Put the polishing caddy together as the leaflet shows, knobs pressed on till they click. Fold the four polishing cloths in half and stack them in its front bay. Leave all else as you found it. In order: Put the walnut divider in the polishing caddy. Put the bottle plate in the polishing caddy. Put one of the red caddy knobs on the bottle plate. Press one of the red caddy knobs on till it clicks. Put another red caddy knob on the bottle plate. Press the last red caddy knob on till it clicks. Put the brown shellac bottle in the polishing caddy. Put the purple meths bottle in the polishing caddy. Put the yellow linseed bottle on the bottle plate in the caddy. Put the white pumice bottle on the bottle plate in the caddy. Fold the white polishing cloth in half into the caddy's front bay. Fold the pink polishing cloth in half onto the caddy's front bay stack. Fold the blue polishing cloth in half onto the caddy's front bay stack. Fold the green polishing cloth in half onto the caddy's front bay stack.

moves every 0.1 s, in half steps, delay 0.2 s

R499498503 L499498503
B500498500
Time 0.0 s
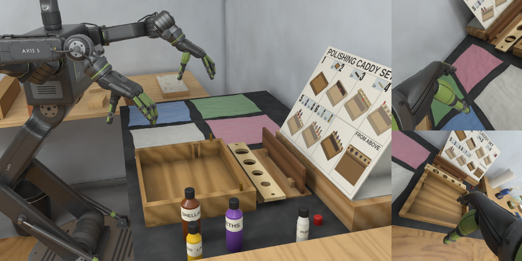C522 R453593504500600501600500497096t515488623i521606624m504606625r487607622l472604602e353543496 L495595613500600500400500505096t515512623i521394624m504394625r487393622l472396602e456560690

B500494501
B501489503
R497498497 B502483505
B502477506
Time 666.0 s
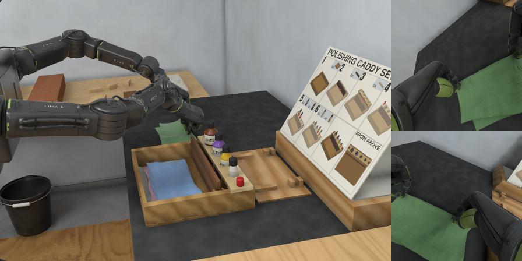C522 R489636584491594534597500525000t515539625i516553626m506545563r490543556l478542550e440586489 L480636620501600494403499476000t516453622i516438624m507455563r490457556l478458551e384564633

R513510501 L515508500
R511508500 L513506501
R510506498 L512504502
R508504499 L508502499
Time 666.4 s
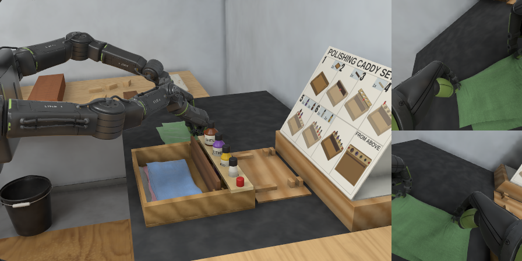C522 R493638584491594534597500525000t515539625i516553626m506545563r490543556l478542550e438587492 L484638621502600494403500475000t516453622i516438624m507455563r490457556l478458551e387566631

R506502499 L506502499
R504500498 L504500500
R504500498 L504500500
L504500498
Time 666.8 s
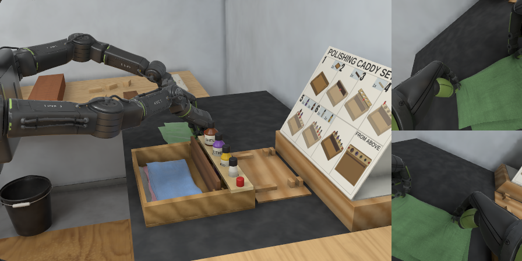C522 R495640585491594534597500525000t515539625i516553626m506545563r490543556l478542550e437587495 L486639622502600494403500475000t516453622i516438624m507455563r490457556l478458551e389567630

R501498497 L503498497
R501498497 L503496497
R501498497 L501498497
L499498498
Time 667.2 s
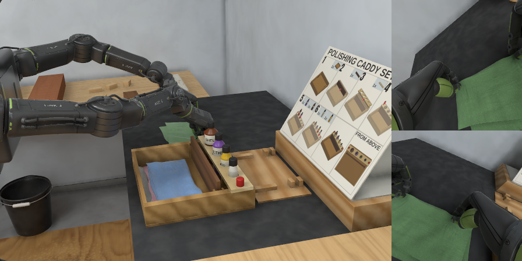C522 R496640585491594534597500525000t515539625i516553626m506545563r490543556l478542550e436587496 L487640622502600494403500475000t516453622i516438624m507455563r490457556l478458551e390568629

hold
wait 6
Lt500498499i501506498l500500501
Lt500508501i500501500m499500502r500501502l500500503
Lt499519502i499495501m499501507r500502505l501502506
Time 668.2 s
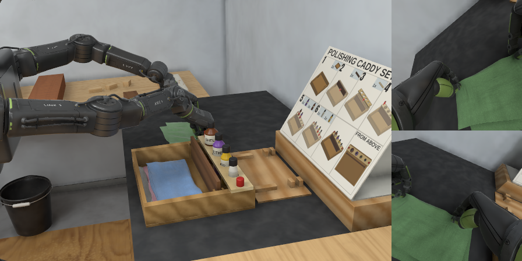C522 R496640585491594534597500525000t515539625i516553626m506545563r490543556l478542550e436587497 L487640622502600494403500475000t516453622i516438624m507455563r490457556l478458551e390568629

Lt499521502i499492501r500502509l501502507
hold
Lm500500502l500501503
Lm500500502
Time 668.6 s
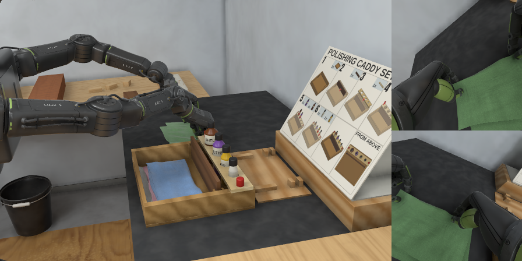C522 R496640585491594534597500525000t515539625i516553626m506545563r490543556l478542550e436587497 L487640622502600494403500475014t515473624i515432625m506456570r490460564l479460558e390568629

Lm500500502r500500501
Lm500500502
Lm500500502
L497498499m500500502
L497496503m500500502
L496496506
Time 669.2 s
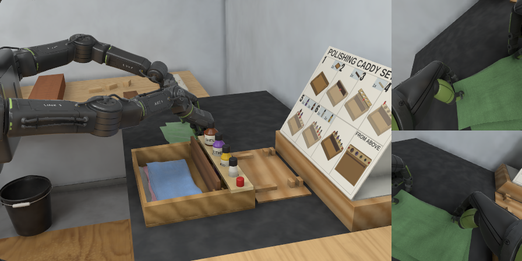C522 R496640585491594534597500525000t515539625i516553626m506545563r490543556l478542550e436587497 L487640622502600494403500475017t515475624i515430625m506457573r490460566l478461559e390568629

L495496509
L494496511
L494494511499500503500
L495494513
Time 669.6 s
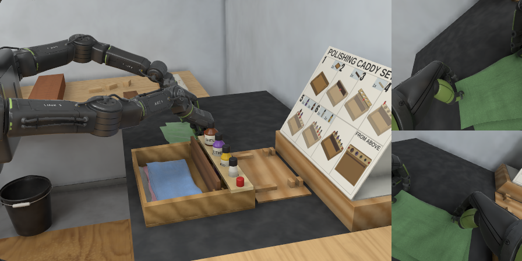C522 R496640585491594534597500525000t515539625i516553626m506545563r490543556l478542550e436587497 L487640624502600494403500475017t515475624i515430625m506457574r490460566l478461559e389568630

L496492515499500503500
L494492516500500504500
L491492515
L486492513501500502500
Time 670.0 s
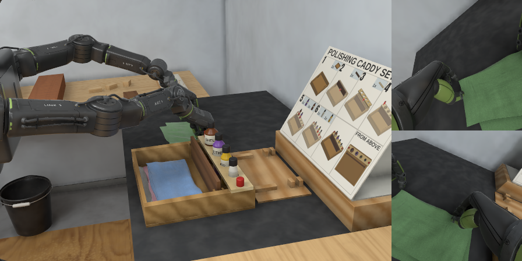C522 R496640585491594534597500525000t515539625i516553626m506545563r490543556l478542550e436587497 L486639628499600493403497475017t515475624i515430625m506457574r490460566l478461559e389568630

L478492509499500503500
L470492502499500503500e482486510
L462492497500500504500e473486514
L455494491e470492517
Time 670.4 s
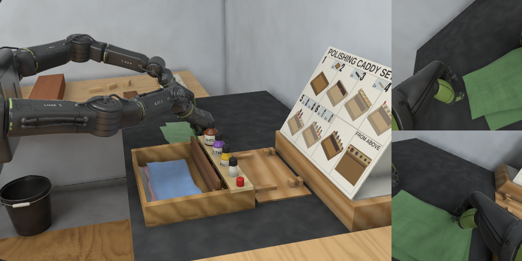C522 R496640585491594534597500525000t515539625i516553626m506545563r490543556l478542550e436587497 L482638630497600493403496476017t515475624i515430625m506457574r490460566l478461559e386567632

L451498486500500504500
L451498482
L455498480499500503500
L459500481498500505500
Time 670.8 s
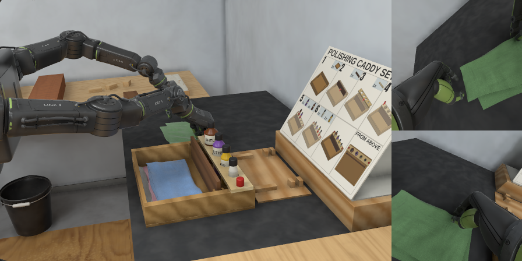C522 R496640585491594534597500525000t515539625i516553626m506545563r490543556l478542550e436587497 L472638628495600493403493475017t515475624i515430625m506457574r490460566l478461559e378565636

L465502484
L473502488499500503500
L480502489499500503500
L485502491500500504500
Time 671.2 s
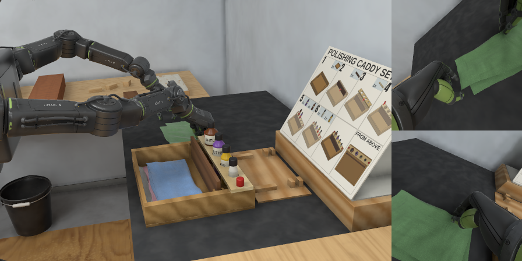C522 R496640585491594534597500525000t515539625i516553626m506545563r490543556l478542550e436587497 L465638625493599492404491475017t515475624i515430625m506457574r490460566l478461559e373564638

L489502494500500504500
L491500495
L491500495
L494500496
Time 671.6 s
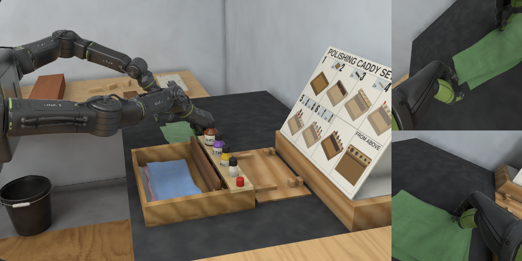C522 R496640585491594534597500525000t515539625i516553626m506545563r490543556l478542550e435587497 L462639624490599491404488475017t515475624i515430625m506457574r490460566l478461559e372565638

hold
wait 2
L498500494
L497502493
L497502493
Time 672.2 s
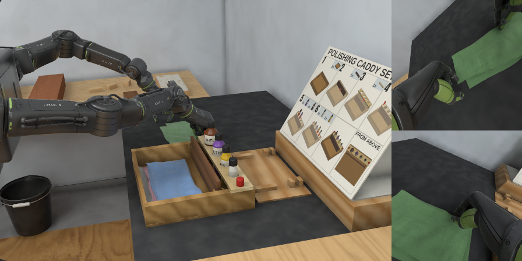C522 R496640585491594534597500525000t515539625i516553626m506545563r490543556l478542550e435587497 L462640624490599491404488475017t515475624i515430625m506457574r490460566l478461559e371565638

L498500494
hold
hold
hold
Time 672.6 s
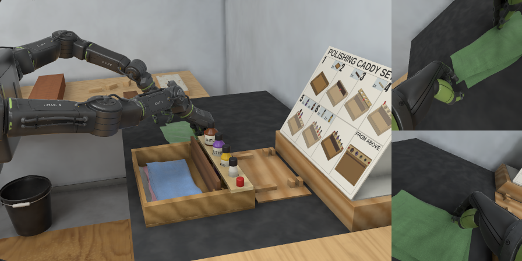C522 R496640585491594534597500525000t515539625i516553626m506545563r490543556l478542550e435587497 L461641623490599491404488475017t515475624i515430625m506457574r490460566l478461559e371565638

L499498498
hold
L497500497
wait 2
L499500498
hold
Li500501500
L497500497
hold
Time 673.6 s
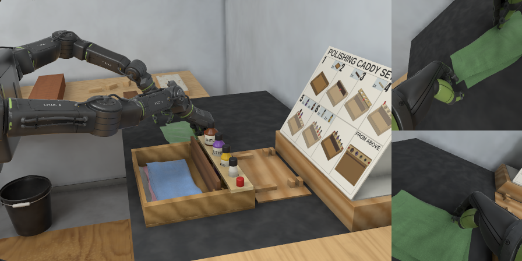C522 R496640585491594534597500525000t515539625i516553626m506545563r490543556l478542550e435587497 L461641623490599491404489475017t515475624i515431625m506457574r490460566l478461559e372565638

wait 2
L496500495
L493498494
L491498493
L490498491
L492498491
L492498491
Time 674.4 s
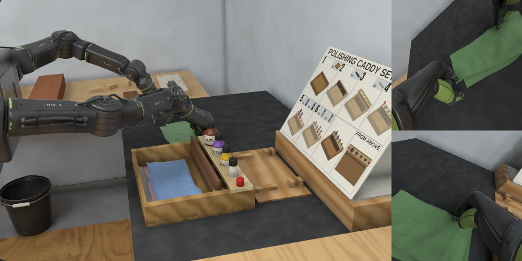C522 R496640585491594534597500525000t515539625i516553626m506545563r490543556l478542550e435587497 L460641623490599492404489475017t515475624i515430625m506457574r490460566l478461559e371565639

L490498491i501502500
L490498491
L492498491i500503500
L492498491i500503500
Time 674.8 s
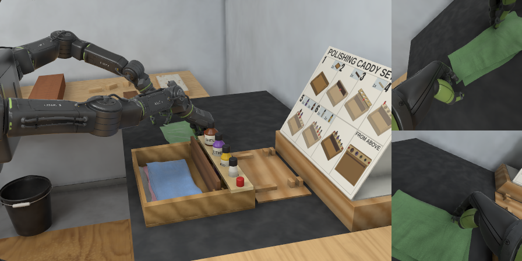C522 R496640585491594534597500525000t515539625i516553626m506545563r490543556l478542550e435587497 L459641621490599492404488475017t515475624i515430626m506457574r490460566l478461559e369565639

L490498491
L490498491
L492498492i500502499
L492498492
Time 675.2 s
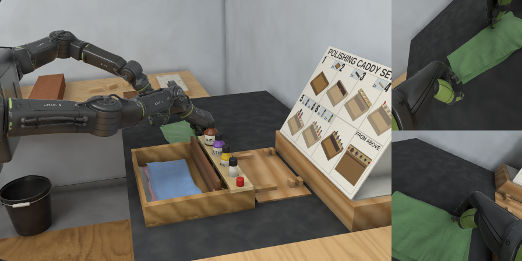C522 R496640585491594534597500525000t515539625i516553626m506545563r490543556l478542550e435587497 L457641620490599492404488475017t515475624i515431626m506457574r490460566l478461559e368565639

L492498492
L492496492
L493496494
L496498495i500499500
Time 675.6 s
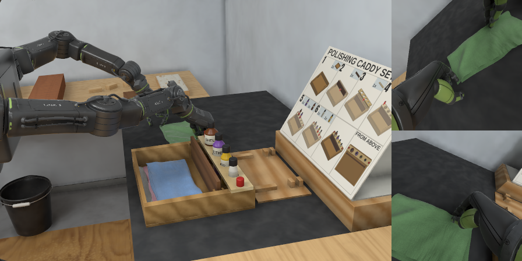C522 R496640585491594534597500525000t515539625i516553626m506545563r490543556l478542550e435587497 L456641619490599491404488475016t515475624i515432625m506457574r490460566l478461559e367565640

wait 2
Li500499501
hold
Li499498501
R497496497 L496498495
L494500496
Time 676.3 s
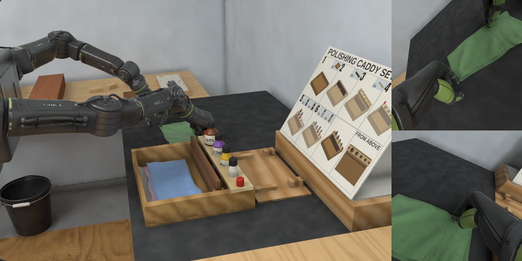C522 R496640585491594534597500525000t515539625i516553626m506545563r490543556l478542550e435587497 L455641618490599491404488475016t515476624i515432626m506457574r490460566l478461559e367565640

R497496497 L494500496i500498500
R495498498 L491500495
R496498500 L491500495
R496498500 L491500495i500501499
